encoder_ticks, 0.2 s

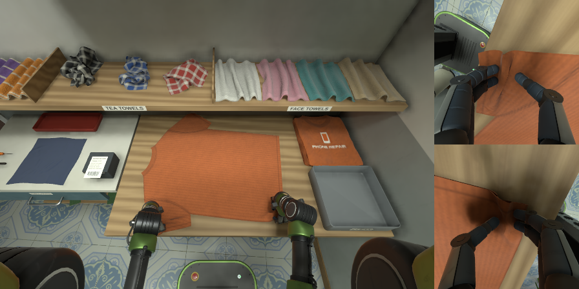R joints 14 -24 112 21 -53 147, 365 -257 18, 0 0 -100, -98 -22 0, 24, tips 0 -21 145, 12 20 146, -12 19 147. L joints 0 -30 116 -19 -50 -149, 328 246 18, 0 -1 -100, 92 39 -1, 27, tips 0 23 146, 12 -21 147, -12 -21 147. Torso joints 706. Base. Head 0 54. Camera 102 0 901, 58 0 -81, 0 -100 0
2202,1775,3324,2285,1443,3715,24,0,-21,145,12,20,146,-12,19,147,2043,1707,3367,1831,1477,354,27,0,23,146,12,-21,147,-12,-21,147,706,0,0,2048,2047,2668

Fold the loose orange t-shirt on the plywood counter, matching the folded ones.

2196,1781,3317,2281,1446,3723,15,0,-16,145,12,16,146,-12,14,147,2047,1714,3360,1833,1475,349,17,0,17,146,12,-17,147,-12,-17,147,705,0,0,2048,2048,2668
